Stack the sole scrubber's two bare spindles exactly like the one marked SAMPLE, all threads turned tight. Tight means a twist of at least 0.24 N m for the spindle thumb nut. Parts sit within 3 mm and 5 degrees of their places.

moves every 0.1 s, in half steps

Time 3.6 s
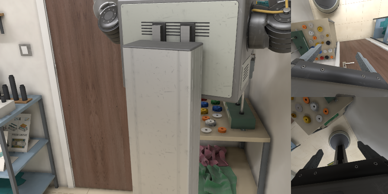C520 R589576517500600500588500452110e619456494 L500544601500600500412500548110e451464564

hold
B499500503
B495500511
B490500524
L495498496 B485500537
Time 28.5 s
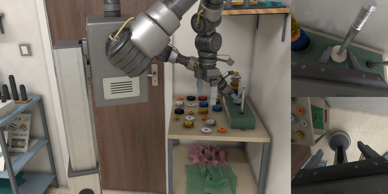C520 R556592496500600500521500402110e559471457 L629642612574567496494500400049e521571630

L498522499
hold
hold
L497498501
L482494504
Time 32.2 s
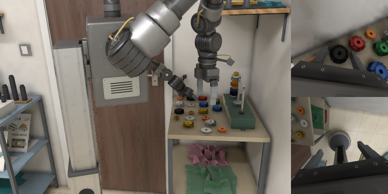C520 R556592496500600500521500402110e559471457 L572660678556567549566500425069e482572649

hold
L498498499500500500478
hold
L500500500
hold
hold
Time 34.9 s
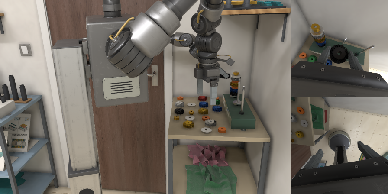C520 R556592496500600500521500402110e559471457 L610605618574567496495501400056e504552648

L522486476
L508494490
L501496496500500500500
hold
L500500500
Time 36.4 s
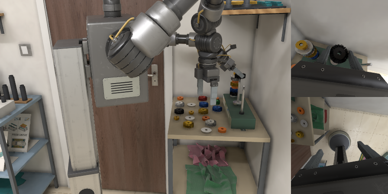C520 R556592496500600500521500402110e559471457 L630605612574567495494500400056e520553638

L500524500
L498530499
L500536500
L501548498
L501560498
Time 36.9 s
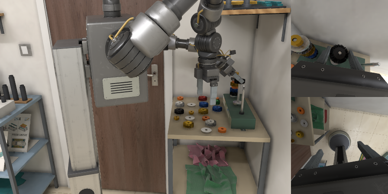C520 R556592496500600500521500402110e559471457 L630614612574567495494500400056e520557637

L500580500
L499588502
L500592500
L500590500
L499580502
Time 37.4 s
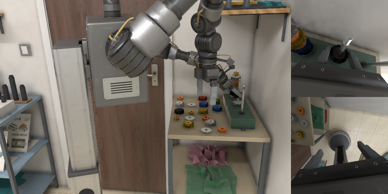C520 R556592496500600500521500402110e559471457 L630635612574567495494500400056e520568632

L500560500
L500534500500500500513
hold
hold
L500502500
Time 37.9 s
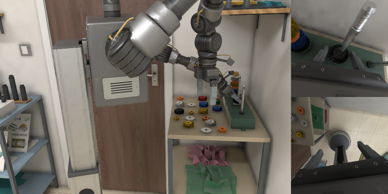C520 R556592496500600500521500402110e559471457 L630641612574567495494500400069e521572629

L489498500
L471492502
L445482509500498500500
L420474519500494500500
L404470534500484500500
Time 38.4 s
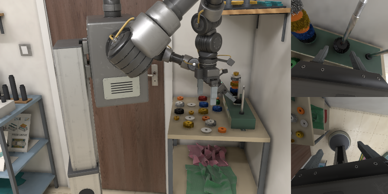C520 R556592496500600500521500402110e559471457 L618638615574567497496500400069e513570636

L398470549500474500500e415474562
L401476563500468500500
L407484576500464500500
L415496590500462500500
L427510599500462500500
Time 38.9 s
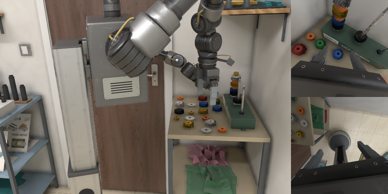C520 R556592496500600500521500402110e559471457 L596634632572567518524500403069e493565649

L442526598500466500500
L459544587500468500500
L474552563500476500500
L488550538
L496536518502494501500
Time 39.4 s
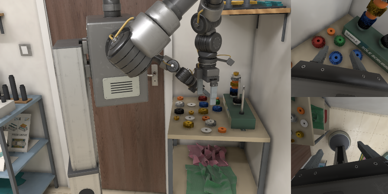C520 R556592496500600500521500402110e559471457 L588644648567567531542500409069e487568650

L498522506
L500510500500500500500
hold
hold
hold
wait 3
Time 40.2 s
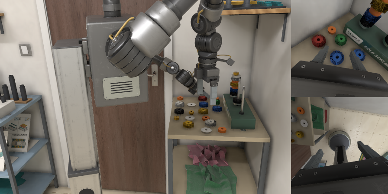C520 R556592496500600500521500402110e559471457 L588646649567567532543500410069e487569649

hold
L499516497
L499534497
L499556497
L499564502
L498556499
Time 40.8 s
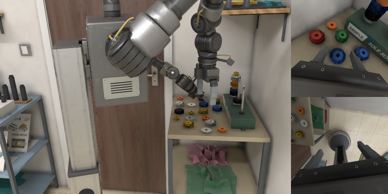C520 R556592496500600500521500402110e559471457 L588655648567567532543500410069e489574646

L497540501
L498518499
hold
hold
L501500498500500500478
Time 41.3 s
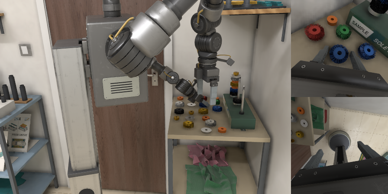C520 R556592496500600500521500402110e559471457 L588660648567567532543500410069e490577645

hold
hold
L500498500
hold
hold
L500496500
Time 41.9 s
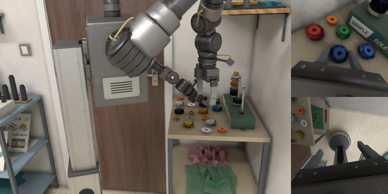C520 R556592496500600500521500402110e559471457 L588660648567567532543500410056e490577645

L501480498
L502456494
L509426488500506500500e495456524
L515402478500512500500
L524390464500522500500
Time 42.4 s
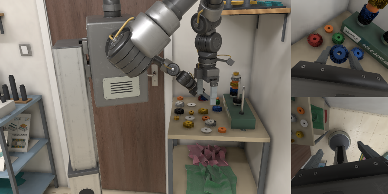C520 R556592496500600500521500402110e559471457 L590645645569567528538500408056e489570648

L531390452500528500500
L538392444500532500500
L543396437500532500500
L547402430500534500500
L550408425500532500500
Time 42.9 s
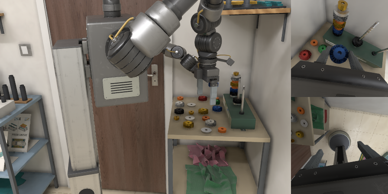C520 R556592496500600500521500402110e559471457 L600620631574567510513501401056e491559652

L553414422499532502500
L557418423499530502500
L556430429500524500500
L549448444500514500500
L536468462
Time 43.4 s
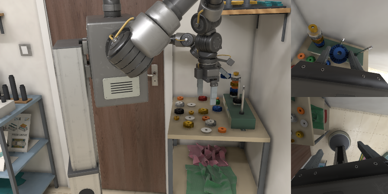C520 R556592496500600500521500402110e559471457 L611605616574567496495500400056e504554648

L522482481
L510492491
hold
hold
hold
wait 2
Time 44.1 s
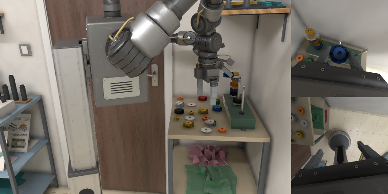C520 R556592496500600500521500402110e559471457 L614602613574567496494500400056e507553646

hold
L497502501
Le499494502
hold
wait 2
L518492498
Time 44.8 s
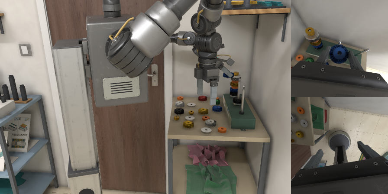C520 R556592496500600500521500402110e559472457 L614603613574567496494500400056e507552646

L537488497
L555486495
L562492495
L560506495
L549518495
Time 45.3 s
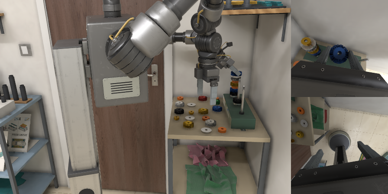C520 R556592496500600500521500402110e559471457 L626601613574567496494500400056e517552641

L529526496
L513526499
L504528501
L500530500
L498538499
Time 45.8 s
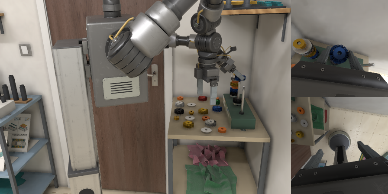C520 R556592496500600500521500402110e559471457 L630608612574567496494500400056e520555637

L498546499
L500564500
L500582500
L500594500
L500592500
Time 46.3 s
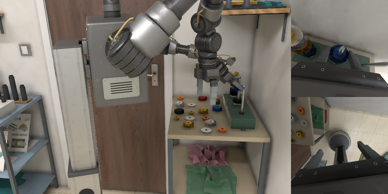C520 R556592496500600500521500402110e559471457 L630624612574567496494500400056e520563634

L500574500
L498550499500500500512
L498524499
hold
hold
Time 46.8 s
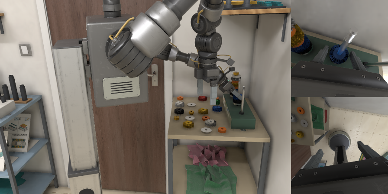C520 R556592496500600500521500402110e559471457 L630635612574567496494500400068e520569631

L497498501
L482494502
L462486505
L434476516500498500500
L415466528500494500485
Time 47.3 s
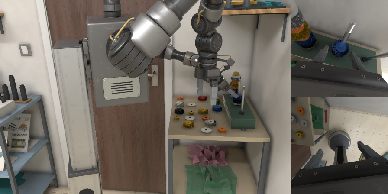C520 R556592496500600500521500402110e559472457 L621632614574567497495500400068e515568636

L407462548500486500500
L413464568498478499500
L431472592498472499500
L451482608500468500500
L477494618500468500500e471478519
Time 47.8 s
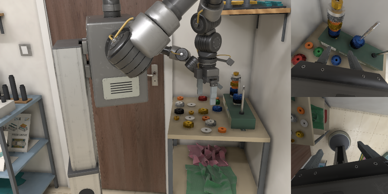C520 R556592496500600500521500402110e559472457 L605626631574567509513500401053e497562649

L497506623500468500500e491488507
L514516623500470500500
L522528617500468500500
L531540610500468500500
L532550602502468501500
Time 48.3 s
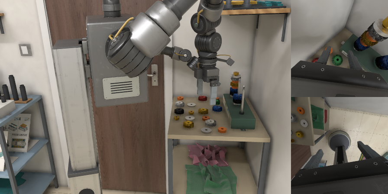C520 R556592496500600500521500402110e559471457 L608632662568567529540499408053e500563647

L530560584502472501500
L525564565503476499500
L518558539
L512546519
L505530508500498500500
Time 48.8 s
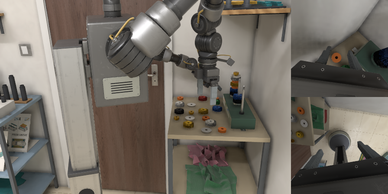C520 R556592496500600500521500402110e559471457 L613645674564567539552500414053e512571637

L501518503
hold
hold
hold
L500516500
L498536499
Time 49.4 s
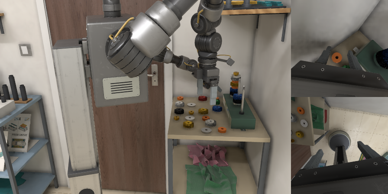C520 R556592496500600500521500402110e559471457 L613647675563567539552500415053e513573635

L499558497
L499564497
L499556497
L500538500
L500516500
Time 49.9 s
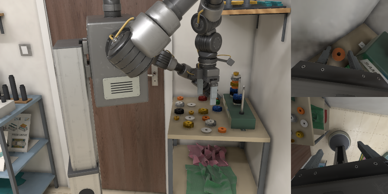C520 R556592496500600500521500402110e559471457 L613660674563567539552500415053e520580624

hold
hold
L500500500500500500478
hold
hold
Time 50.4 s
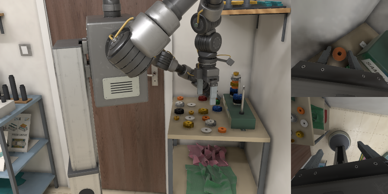C520 R556592496500600500521500402110e559471457 L613660674563567539552500415045e521581623

hold
hold
hold
L500496500
L501478498
L500454496500502500500
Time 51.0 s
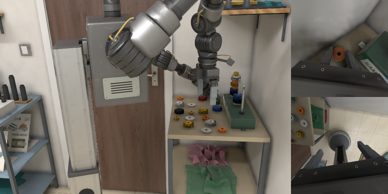C520 R556592496500600500521500402110e559471457 L613658674563567539552500415041e520580624

L499422487500506500500
L496398475500510500500
L496384458500520500500
L496384443500528500500
L496392426500534500500
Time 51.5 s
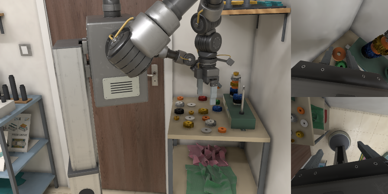C520 R556592496500600500521500402110e559471457 L612634665568567530540501408041e507567642

L496398415500534500500
L496406402499534502500
L498414397497534501500
L499424389498536499500
L500432385500536500500
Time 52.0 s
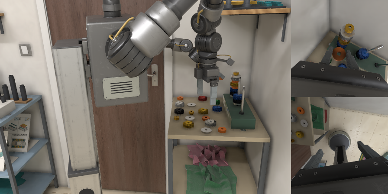C520 R556592496500600500521500402110e559471457 L611613642574567510513500401041e500556649

L505440378500534500500
L510448378499530502500
L514462388497524501500e535484487
L520474407500514500500
L517486438500506500500
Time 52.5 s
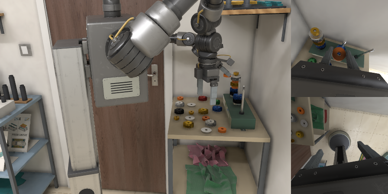C520 R556592496500600500521500402110e559471457 L614603616574567496494501400041e505552647

L512492462
L506498485
hold
L500500500
hold
hold
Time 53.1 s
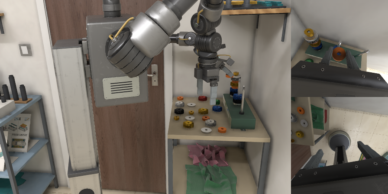C520 R556592496500600500521500402110e559471457 L615603613574567496494500400041e508552646

L515494499
L533488497
L550486497
L555492495
L553506496
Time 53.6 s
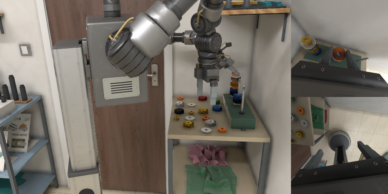C520 R556592496500600500521500402110e559471457 L625601613574567496494500400041e515552642

L544518495
L529524498
L511524498
L502524501
L498528499
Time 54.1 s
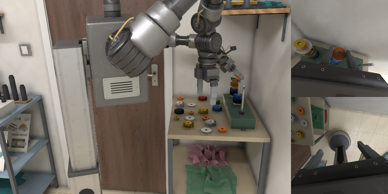C520 R556592496500600500521500402110e559471457 L630607612574567496494500400041e520554638

L500532500
L500538500
L500550500
L498566499
L500574500
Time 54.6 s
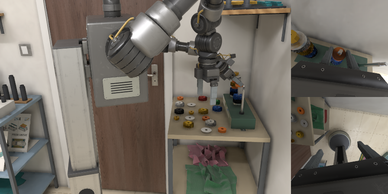C520 R556592496500600500521500402110e559471457 L630617612574567496494500400041e520560636

L498578499
L500562500
L500542500500500500512
L500520500
hold
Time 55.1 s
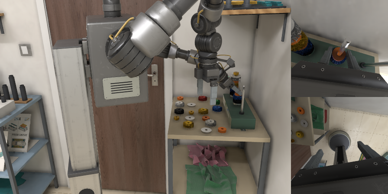C520 R556592496500600500521500402110e559471457 L630630612574567496494500400051e520567633

hold
L496500499
L480496501
L458496504500500500516
L426496509500498500500
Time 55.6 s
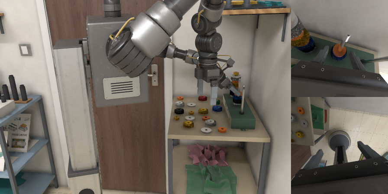C520 R556592496500600500521500402110e559471457 L625630613574567496494500400069e517566635

L403502515500494500500
L388508520500490500500
L385520523500488500500
L386530524498486499500
L390540525498486499500e417500533
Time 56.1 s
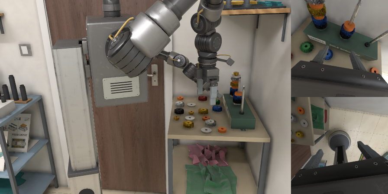C520 R556592496500600500521500402110e559471457 L598634618574567502503500400069e496567647

L402546523500486500500
L418550520500488500500
L443548515500492500500
L467540509500496500500
L486528503
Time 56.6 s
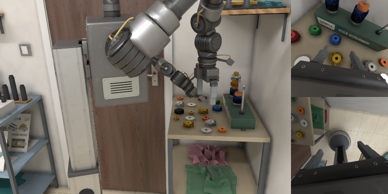C520 R556592496500600500521500402110e559471457 L583644622574567508511500401069e484569650

L494518500
hold
L498502499
hold
hold
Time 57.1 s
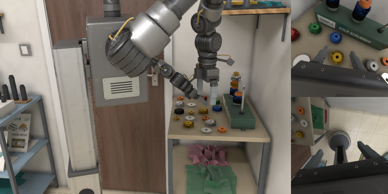C520 R556592496500600500521500402110e559471457 L583646622574567508511500401069e483570650

hold
L500516500
L498536499
L496556499
L497562501
L498554499
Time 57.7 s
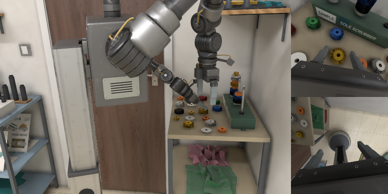C520 R556592496500600500521500402110e559471457 L582655622574567508510500401069e484575647

L500538500
L501520498
hold
hold
L500498500500500500478
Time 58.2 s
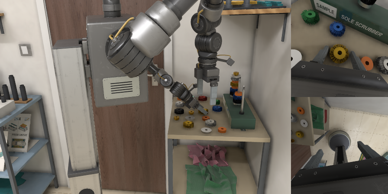C520 R556592496500600500521500402110e559471457 L582660621574567508510500401069e485578646

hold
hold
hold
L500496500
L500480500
